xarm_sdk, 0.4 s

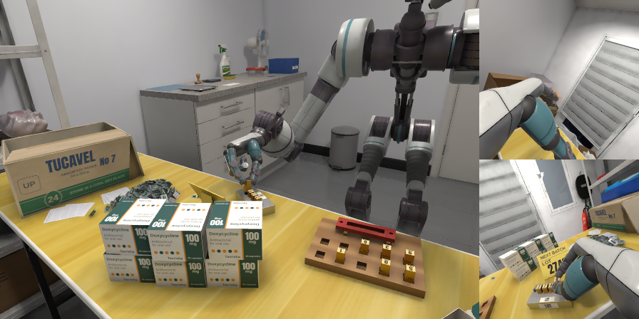R 777 -303 60, 64 53 -56, 71 -68 17, 0, tips 22 43 153, 25 73 155, 9 56 79. L 702 122 468, 76 -48 -44, -59 -79 -15, 119, tips 21 14 152, 30 -130 154, 6 -130 154. Camera 1383 65 396, -78 -50 -37, -52 85 -5
right.set_servo_cartesian([776.8, -303.1, 59.8, 163.4, -54.0, 60.0])
right.set_gripper_position(3)
right.move_thumb(21.8, 43.3, 153.1)
right.move_index(24.6, 72.6, 154.7)
right.move_middle(8.7, 55.6, 78.8)
left.set_servo_cartesian([701.7, 121.6, 467.5, -160.8, -62.1, -54.0])
left.set_gripper_position(850)
left.move_thumb(21.4, 13.6, 151.9)
left.move_index(29.9, -129.7, 153.6)
left.move_middle(5.8, -130.2, 154.5)

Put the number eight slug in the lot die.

right.set_servo_cartesian([773.8, -303.8, 55.0, 169.0, -50.1, 56.1])
right.set_gripper_position(0)
right.move_thumb(23.4, 52.4, 150.7)
right.move_index(26.0, 63.0, 151.7)
left.set_servo_cartesian([701.7, 121.5, 467.4, -160.8, -62.1, -54.0])
